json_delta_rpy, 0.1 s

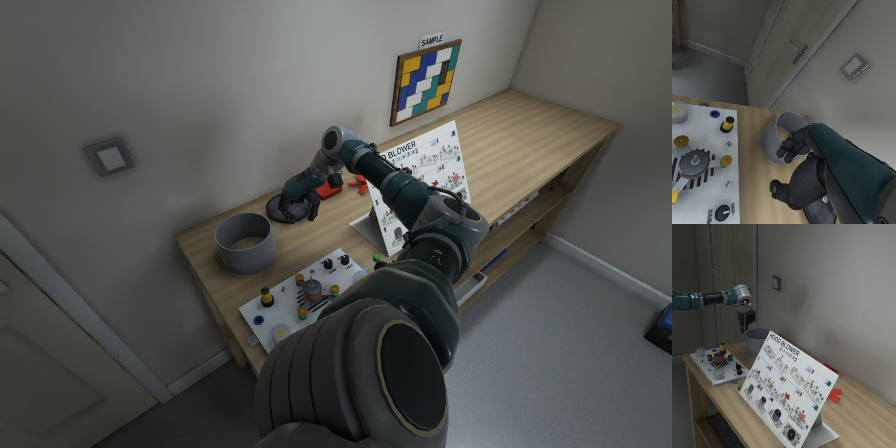R 222 -689 1077, -1 1 -100, 99 15 -1, 32, tips 15 23 124, 24 70 125, 6 70 125, -10 41 66, -21 39 59. Base. Head -83 43. Camera 59 -90 1628, 9 -73 -68, -99 -12 0

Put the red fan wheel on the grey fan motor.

{"arm": {"position": {"x": 0.4, "y": -4.6, "z": 6.6}, "rotation": {"roll": -0.1, "pitch": 0.2, "yaw": -1.0}}}
